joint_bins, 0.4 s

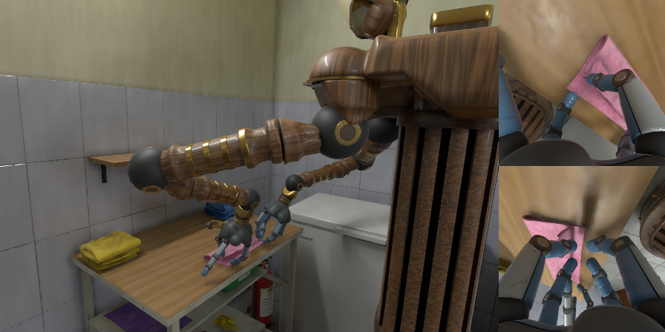R joints 73 69 -122 130 42 -55 -74, 526 -173 44, 32 34 -88, -80 60 -6, 30, tips 0 -25 179, 25 0 179, 0 24 179, -25 0 179. L joints 36 79 -123 126 36 -71 -70, 544 61 38, 37 -7 -92, 93 8 37, 30, tips 0 25 179, 146 0 158, 0 -25 179, -146 0 158. Torso joints 384. Base. Camera -132 897 592, 56 -81 -17, -82 -58 3

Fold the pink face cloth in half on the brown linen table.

130 134 133 142 132 121 133 39 128 128 128 128 128 128 128 128 128 128 128 128 129 134 135 141 135 120 131 40 128 128 128 128 128 128 128 128 128 128 128 128 128 128 128 128
